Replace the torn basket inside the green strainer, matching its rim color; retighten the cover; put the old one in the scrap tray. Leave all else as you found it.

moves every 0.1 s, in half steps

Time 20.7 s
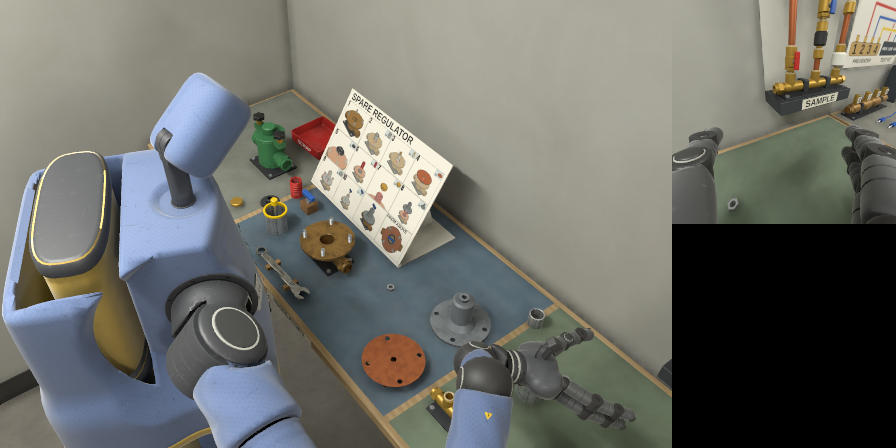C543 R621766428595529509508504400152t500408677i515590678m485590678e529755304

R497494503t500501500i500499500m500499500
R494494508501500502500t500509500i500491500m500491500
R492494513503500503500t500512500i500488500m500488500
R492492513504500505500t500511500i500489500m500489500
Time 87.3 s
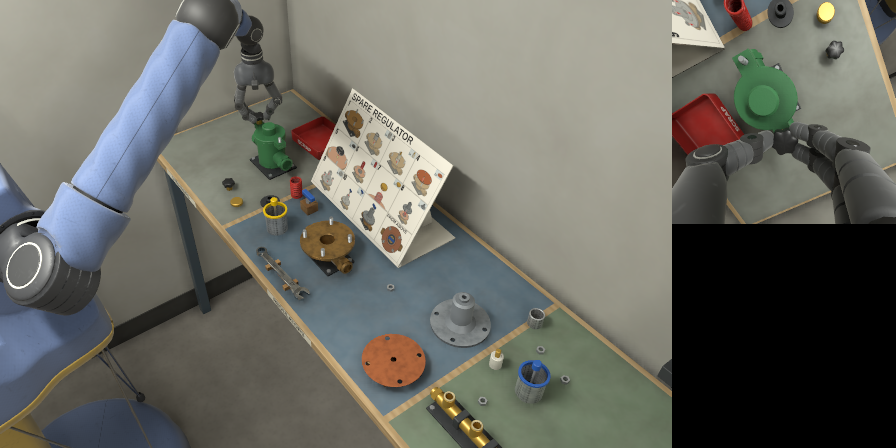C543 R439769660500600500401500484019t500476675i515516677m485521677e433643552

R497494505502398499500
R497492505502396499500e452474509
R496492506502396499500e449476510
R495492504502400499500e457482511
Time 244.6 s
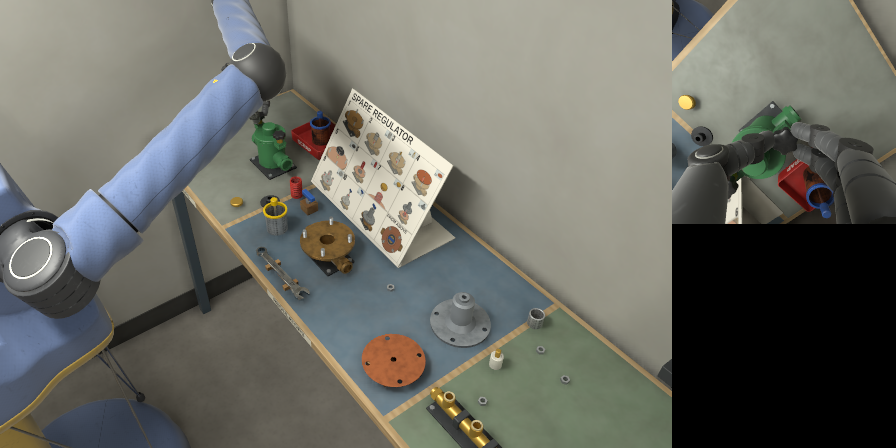C543 R438769659500600500525500597020t500478675i515518677m485523677e456674553

R497498505500594500500e494506508
R497498505500592500500e492504509
R497498503500574500500
R497498503500538500500e496504506
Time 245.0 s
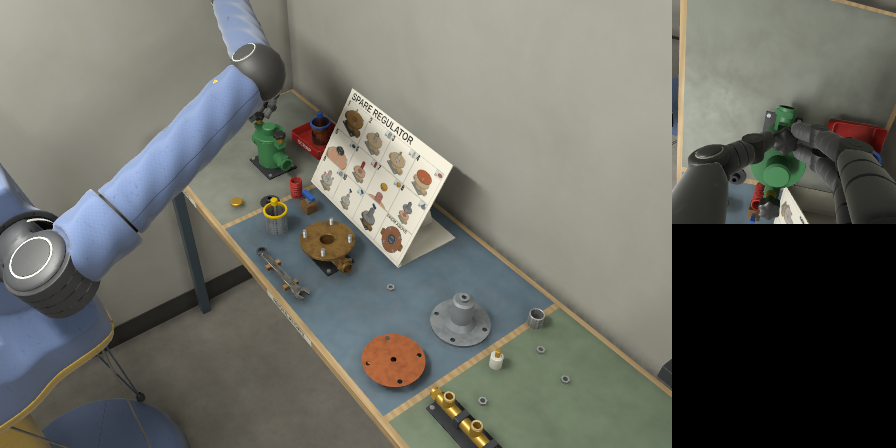C543 R438769660500600500575500566020t500478675i515518677m485523677e456674553

Ri500473487m500468485
hold
hold
R499496503t500522490i500484494m500481493
R499494503t500502500i500498500m500498500e489488504
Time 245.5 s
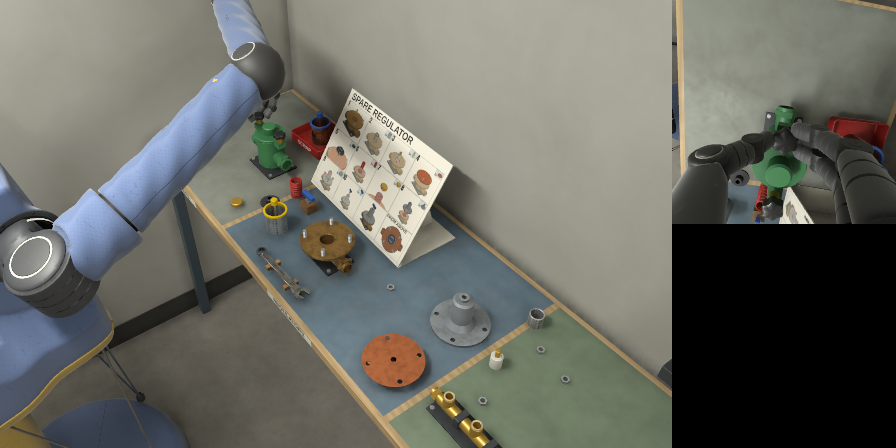C543 R438769660500600500576500565021t500477675i515518677m485523677e455673553

R498492501t500499500i500501500m500501500e486480502
R496490501502496499500t500498500i500503500m500503500e490486503
R498486501502478499500t500498499i500504499m500504499e495496504
R497484499500454500500t500495500i500508500m500506500
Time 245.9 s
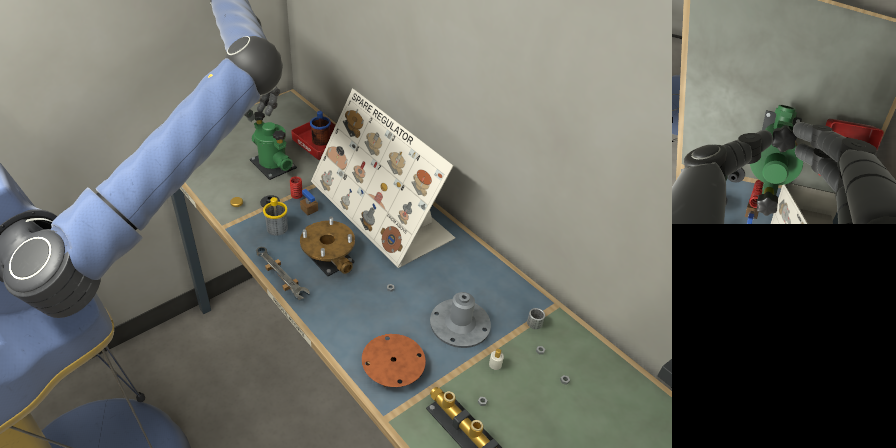C543 R439767660500600500568500573028t500474676i515522677m485527677e454670552

R497488499500428500500t500494500i500509501m500504501
R496492501500408500500
R496494501500402500500e480474504
R497496499500402500500
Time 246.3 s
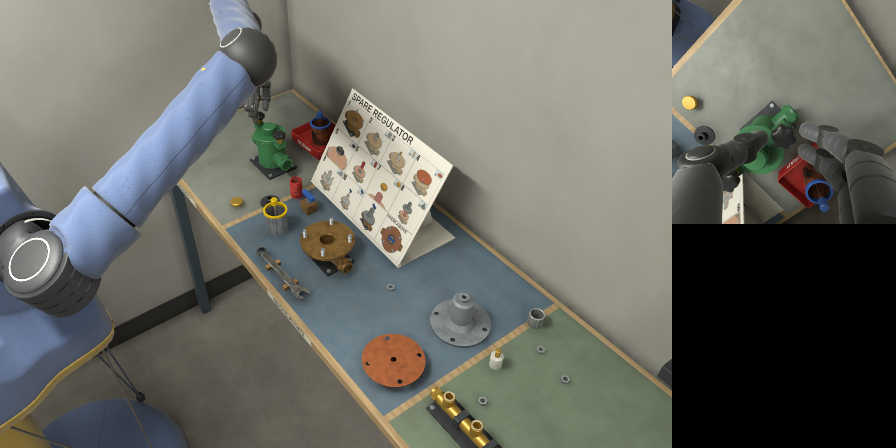C543 R438766660500600500508500600039t500468676i515530678m485530678e451665552

R497496499500400500500t500500501
R498498501500398500500e476472503
R498498501500396500500i500501500
R497496499500396500500
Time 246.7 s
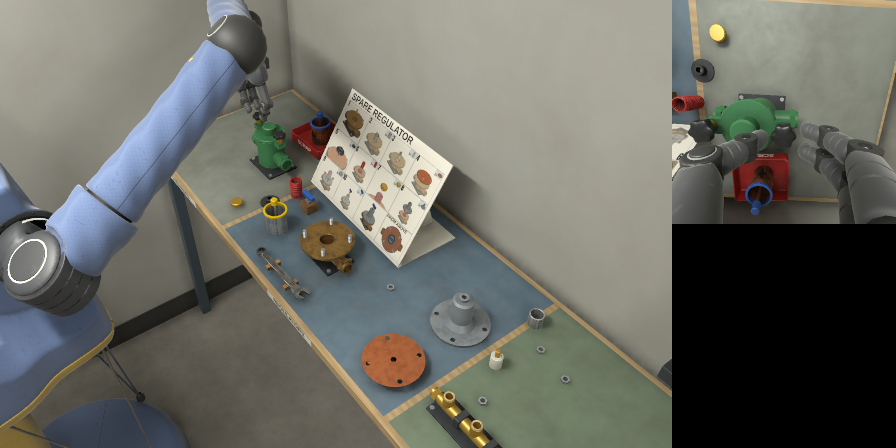C543 R439766660500600500436500577039t500468677i515530678m485530678e447657551

R498498501500396500500e472470503
R498498501500394500500
R497496499500392500500
R497496499500392500500e465468503
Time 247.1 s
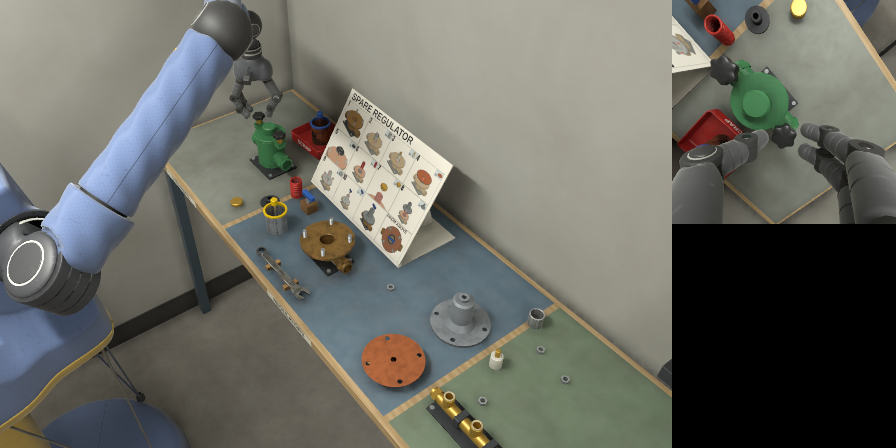C543 R439766660500600499400500507040t500468677i515531678m485530678e441650551

R498496501500392500500
R496496501500392500500
R496498501500392500500e461472504
R497498499501392502500
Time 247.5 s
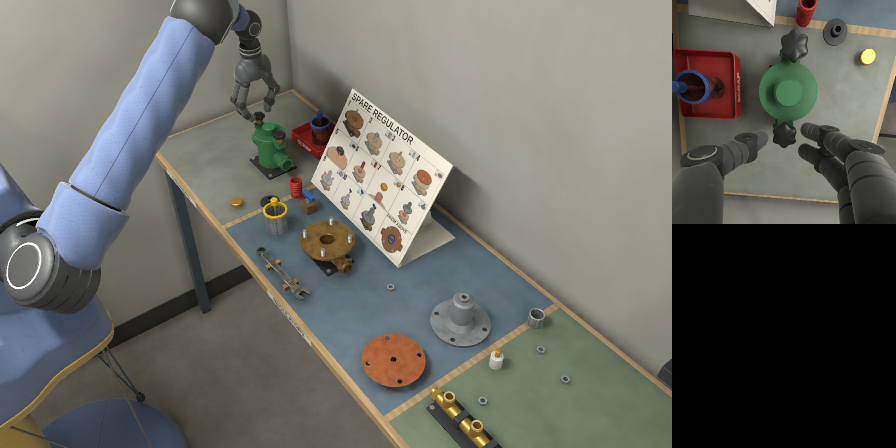C543 R439766660500600499427500432040t500468677i515531678m485530678e432642552

R497496499501392502500
R497496499502392499500e456474506
R497498499502394499500
R496496499500400500500
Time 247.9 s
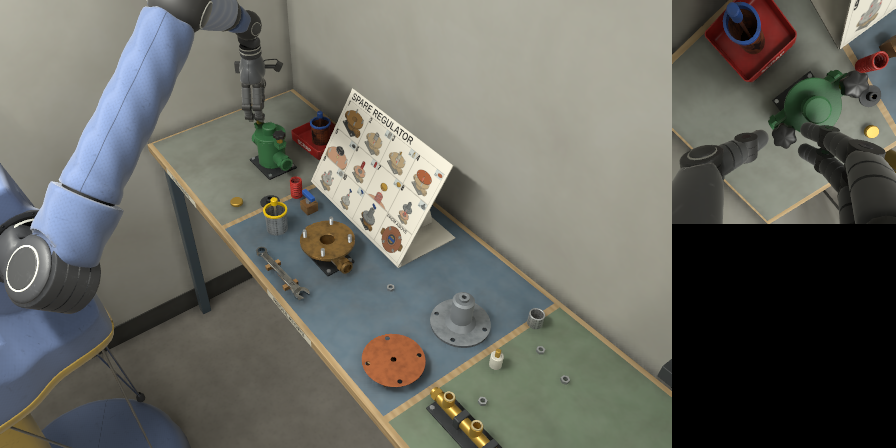C543 R438766660500600500499500400040t500468677i515531678m485530678e423635552

R496496501500404500500e480494509
R496498499501406502500e496502506
R499498498501406502500e503506503
R497498499500406500500e504510505
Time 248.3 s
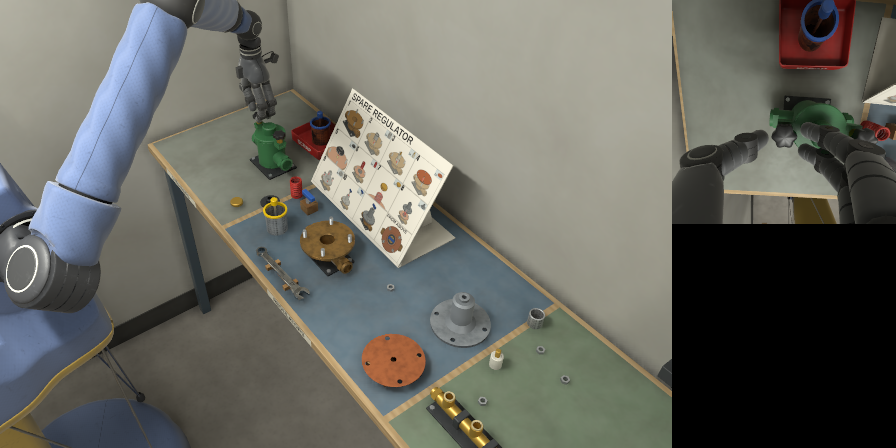C543 R438766660500600500565500424040t500468677i515531678m485530678e419633552

R496496499500406500500e504508505
R496496499500406500500e504508505
R497498499500406500500e504508505
R497498499500406500500e502508506
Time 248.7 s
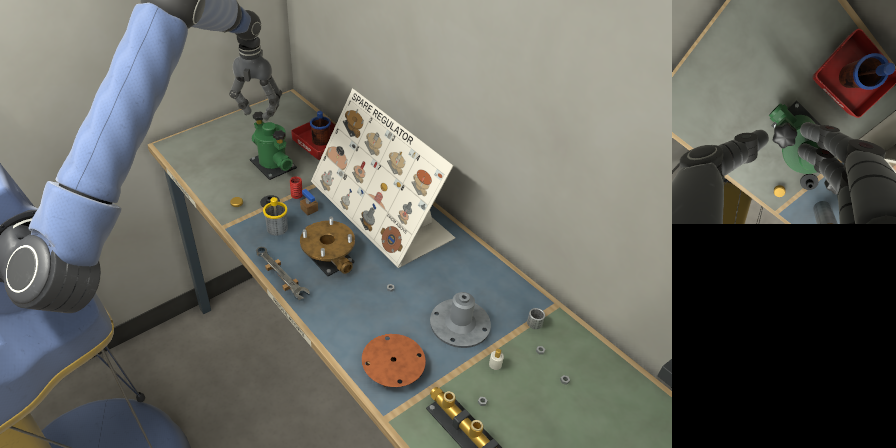C543 R438766660500600500599500484040t500468677i515531678m485530678e419633552

R498498501500406500500e502508506
R498498501500406500500e502508508
R497502499500416500500e504510507
R497508499500430500500e505514509
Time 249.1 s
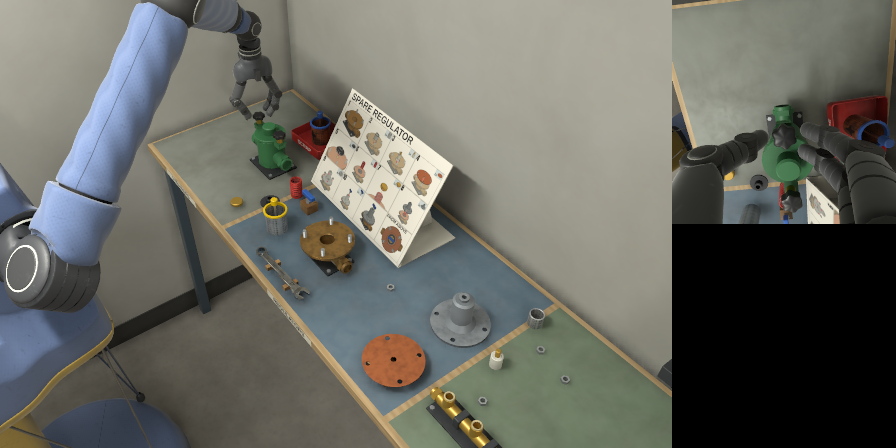C543 R438766660500600500588500548040t500468677i515531678m485530678e420633552

R497508499500458500500e505514509
hold
R497496499500498500500
hold
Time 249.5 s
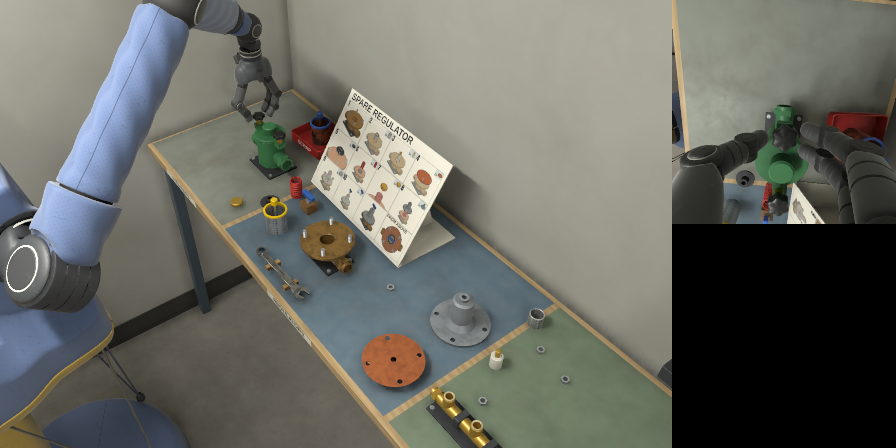C543 R438767660500600500581500559040t500468677i515531678m485530678e420633552

R498498501t500504500i500497500m500496500
R498502501t500506500i500495500m500495500
R496506499m500495500
R496506499t500506500i500495500m500495500
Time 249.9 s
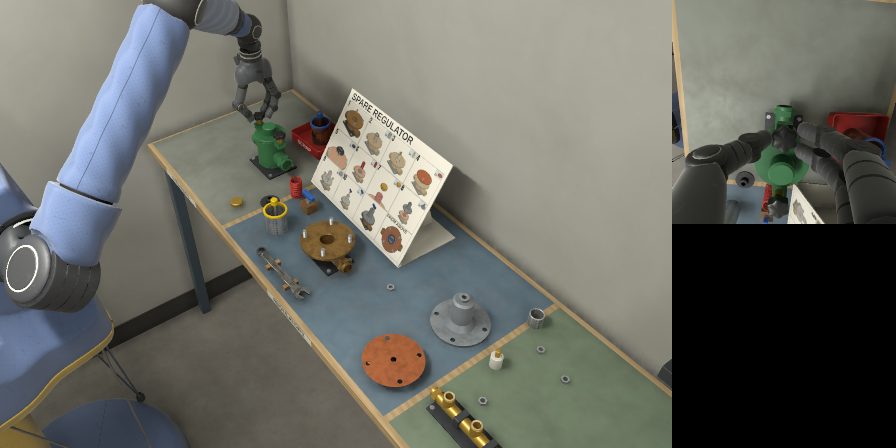C543 R438768660500600500581500559030t500474677i515526678m485525678e420634552

Rt500506500i500496500m500495500
Rt500501500i500496500m500495500
R498498501500502500500i500495500m500500499
R498498501500514500500t500508497i500496499m500494498
